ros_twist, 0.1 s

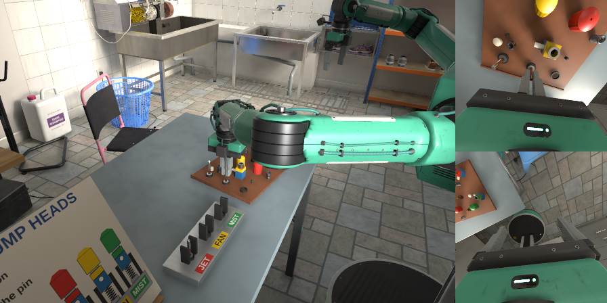R 549 -171 317, 0 0 -100, 0 -100 0, 110. L 606 374 55, 0 -1 -100, -96 -29 1, 7. Camera 30 1045 642, 56 -66 -50, -75 -66 3

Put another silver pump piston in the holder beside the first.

right_twist: {linear: {x: 0.000, y: 0.000, z: 0.000}, angular: {x: 0.00, y: 0.00, z: 0.00}}
right_gripper: {position: 0.110}
left_twist: {linear: {x: 0.003, y: -0.002, z: 0.089}, angular: {x: 0.00, y: 0.00, z: 0.00}}
left_gripper: {position: 0.004}
